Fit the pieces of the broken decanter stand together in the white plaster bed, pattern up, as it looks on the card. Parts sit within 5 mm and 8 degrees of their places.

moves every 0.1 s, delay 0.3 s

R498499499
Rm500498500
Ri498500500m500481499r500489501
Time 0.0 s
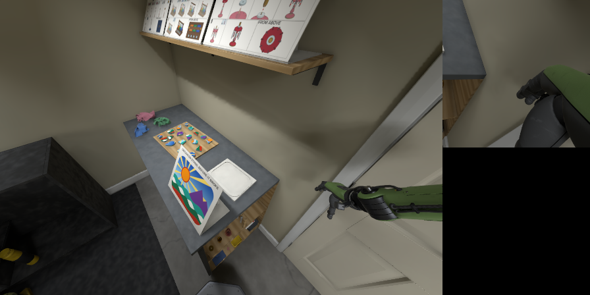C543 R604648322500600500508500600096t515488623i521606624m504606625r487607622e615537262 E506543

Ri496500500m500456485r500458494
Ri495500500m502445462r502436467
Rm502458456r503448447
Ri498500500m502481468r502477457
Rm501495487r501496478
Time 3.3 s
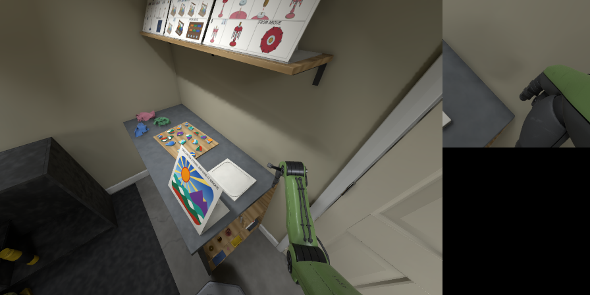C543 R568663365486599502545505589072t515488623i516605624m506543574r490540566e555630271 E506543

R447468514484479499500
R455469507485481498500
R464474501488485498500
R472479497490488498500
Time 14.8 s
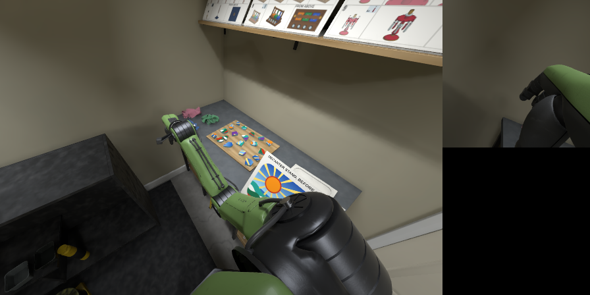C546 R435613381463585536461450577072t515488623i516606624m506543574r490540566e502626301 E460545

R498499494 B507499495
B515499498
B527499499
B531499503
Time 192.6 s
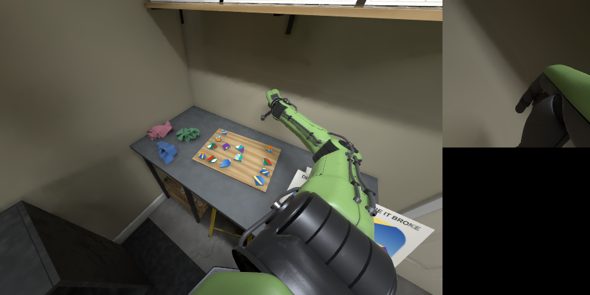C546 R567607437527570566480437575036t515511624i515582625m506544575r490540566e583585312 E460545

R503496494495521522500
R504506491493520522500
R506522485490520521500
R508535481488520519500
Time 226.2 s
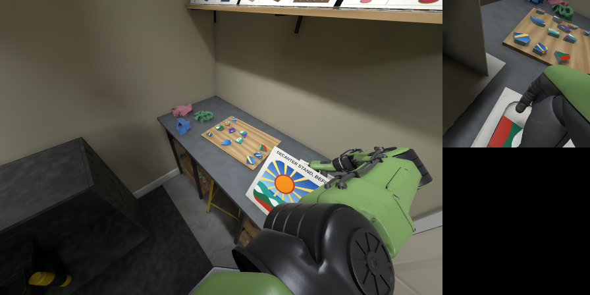C546 R611664349486597481425502566037t515511624i515583625m506544573r490540566e602575300 E460545

R496484545513502497500
R493481554516504497500
R490479558519505497500
R488478558520506497500
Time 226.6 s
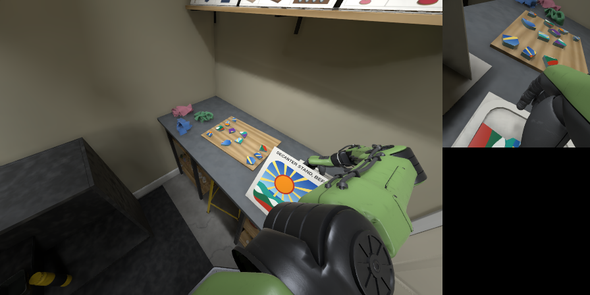C546 R611661359488599490426498567045t515506624i514588625m506544574r490540566e601575302 E460545

R487476559521508498500
R487475558522510499500
R486474557522511499500
R485473556521513500500
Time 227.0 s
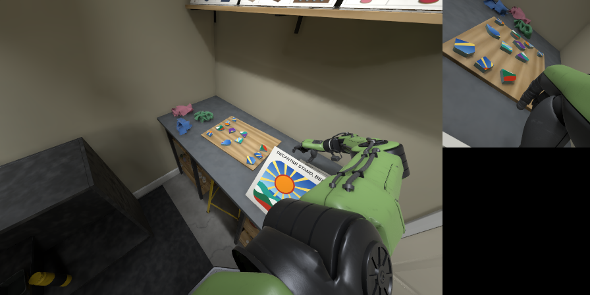C546 R607652384492598516431483570046t515505624i515588625m506544575r490540566e598575306 E460545

R485470555521515501500
R484468553521518502500
R483467552520520503500
R481467549517521504500
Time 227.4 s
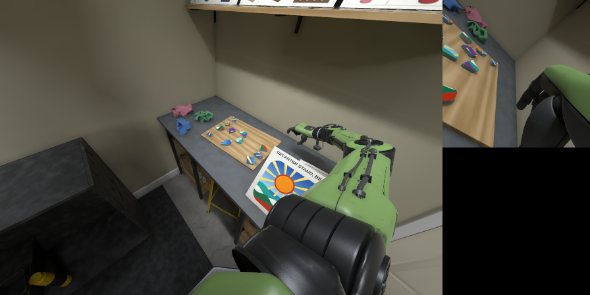C546 R601641409497589545443461573046t515505624i515588625m506544575r490540566e595577309 E460545

R479469544514522506500
R477472537510523507500
R474476531507523508500
R469484524502521508500
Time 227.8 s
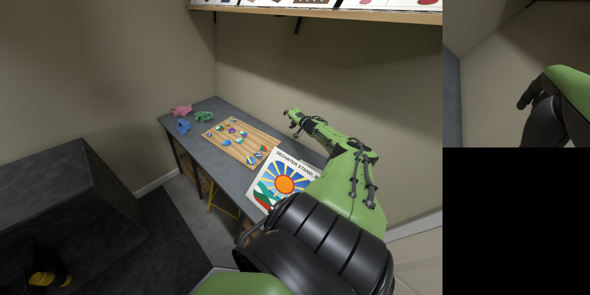C546 R595626431508576565466441573046t515505624i515588625m506544575r490540566e589582313 E460545

R464491518498519509500
R458500512492517509500
R451510506488515510500
R446520498484511509500
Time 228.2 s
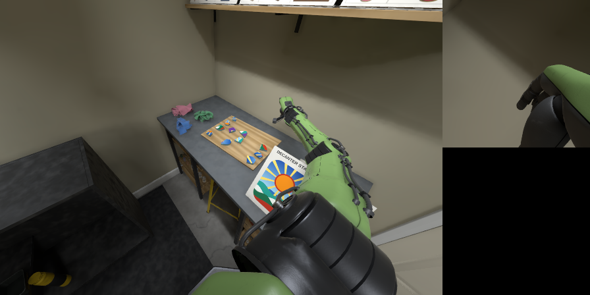C546 R584617443520573565497434575046t515505624i515588625m506544575r490540566e580589319 E460545

R444530491481508507500
R447538484480505505500
R451544480480502504500
R457547477480501502500
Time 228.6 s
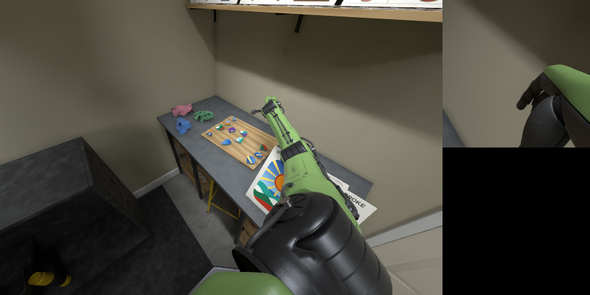C546 R565623443521586546520450584046t515505624i515588625m506544575r490540566e563595326 E460545

R462550474481500501500
R468548472483499500500
R475545473485499500500
R482537477487499500500
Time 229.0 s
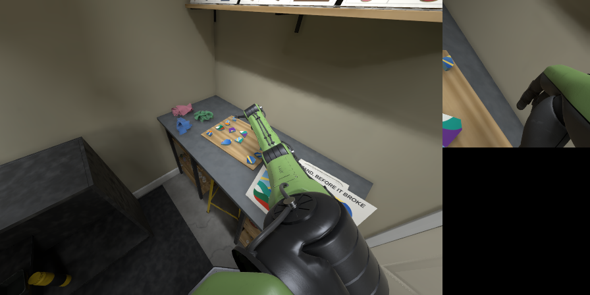C546 R546641433518596519525477594046t515505624i515588625m506544575r490540566e549601328 E460545

R486529481490499500500
R491519488494500500500
R496509494497500500500
hold
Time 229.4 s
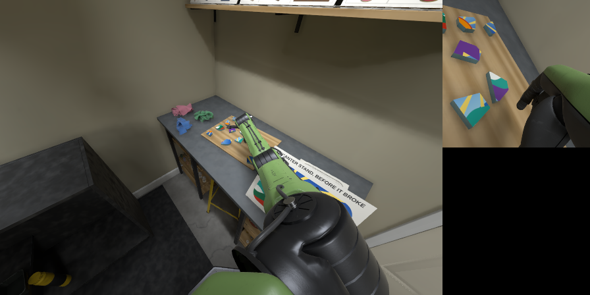C546 R538658422519598500523496597046t515505624i515588625m506544575r490540566e541605326 E460545

hold
hold
hold
hold
hold
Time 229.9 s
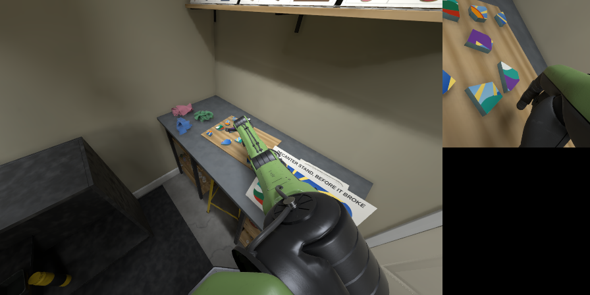C546 R536661420519598496523499597046t515505624i515588625m506544575r490540566e540606326 E460545

R500500500
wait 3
B503500500
B512500500
R498501500 B525500500
B538500498
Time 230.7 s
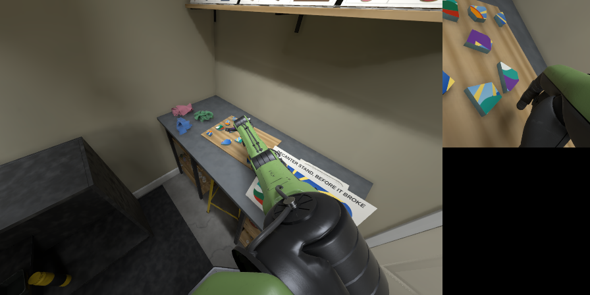C546 R537661420519598496523499597046t515505624i515588625m506544575r490540566e540606326 E460545

B550500496
B559500497
B564500498
B567500499
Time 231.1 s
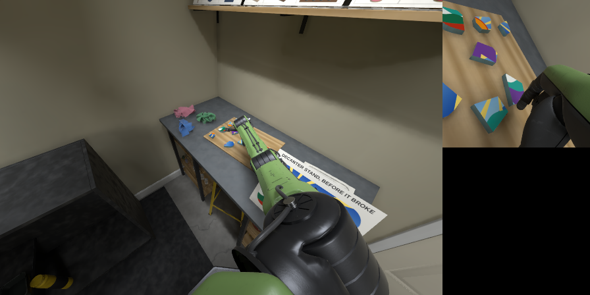C545 R536661420519598496523499597046t515505624i515588625m506544575r490540566e538607327 E460545

B567500499
B563500500
B557500500
B548500500
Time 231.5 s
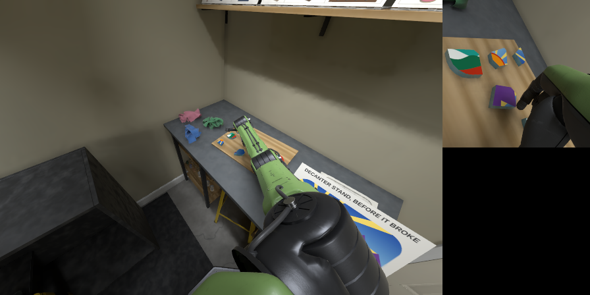C546 R537661420519598496523499597046t515505624i515588625m506544575r490540566e540606326 E460545

B537500500
B524500500
B511500500
hold
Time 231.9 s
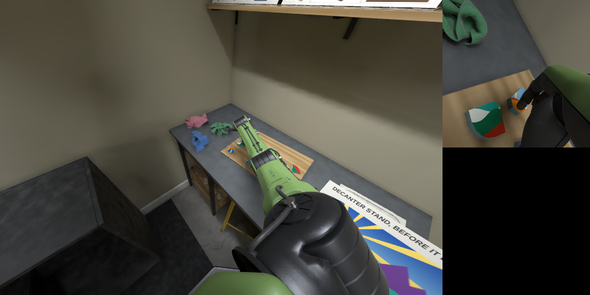C546 R537661420520598496523500597046t515505624i515588625m506544575r490540566e540606325 E460545

hold
hold
hold
hold
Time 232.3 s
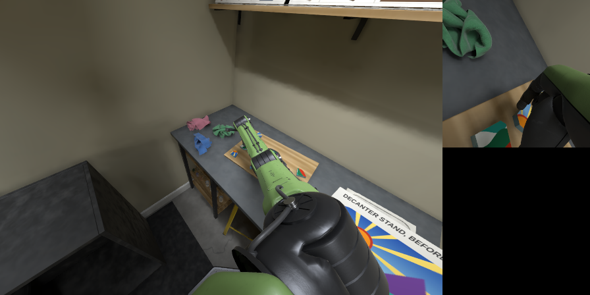C546 R537661419520598496523500597046t515505624i515588625m506544575r490540566e540606325 E460545

hold
hold
hold
hold
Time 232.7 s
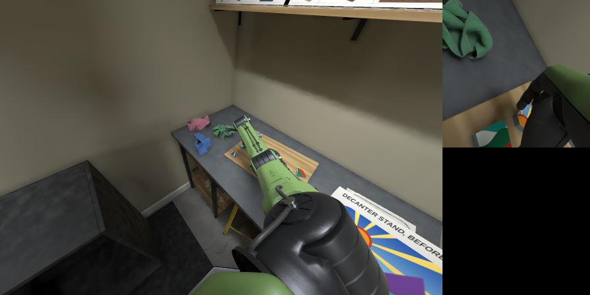C546 R537661420519598496523499597046t515505624i515588625m506544575r490540566e540606326 E460545

hold
R500507499
R501513497
R501515496
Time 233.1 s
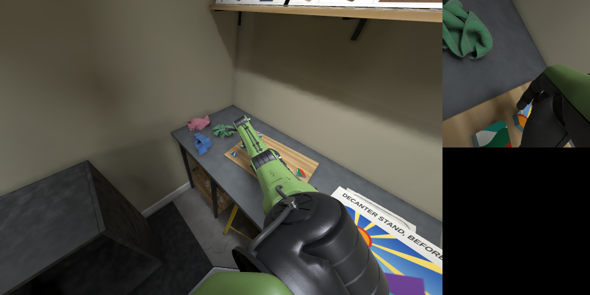C546 R537661420519598496523499597046t515505624i515588625m506544575r490540566e540606326 E460545

R501513497500499500500
R500511499
R499511499500500501500
R499510500500500501500
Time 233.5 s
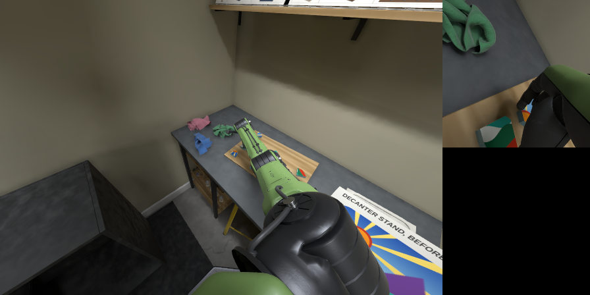C546 R537665419519598496523500597046t515505624i515588625m506544575r490540566e540607325 E460545

R499510500
R499507500
R499505500500500500500
R499503500
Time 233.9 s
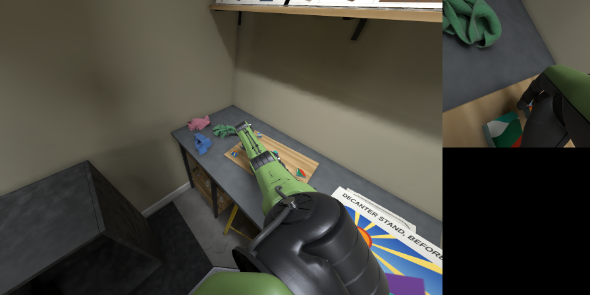C546 R538669419518598496523500597046t515505624i515588625m506544575r490540566e539607325 E460545

hold
hold
hold
hold
